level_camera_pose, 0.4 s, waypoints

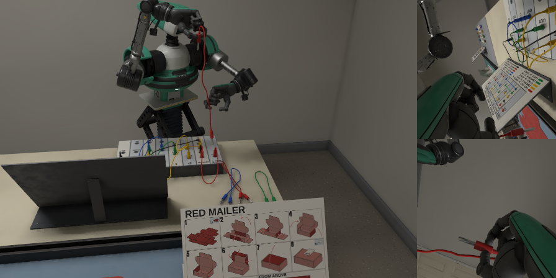R -26 299 1307, 55 44 -71, 79 -1 61, 2, tips 18 34 106, 19 57 108, 7 45 62, -10 43 56, -22 42 51. L 27 614 1376, -27 43 -86, 95 0 -30, 17, tips 17 -24 106, 17 -70 107, 6 -43 74, -10 -40 66, -22 -39 60. Base. Camera 924, 0 48 88, 100 0 0
R494575577555544429579499561002t500500500i500500500m500500500r500500500l500500500 L507653594473543414595500470017t500500500i500500500m500500500r500500500l500500500 B500500500

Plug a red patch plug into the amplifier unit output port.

R493575577555544429579499561000t501507497i501493496l501499501 Lm500500501l501500500
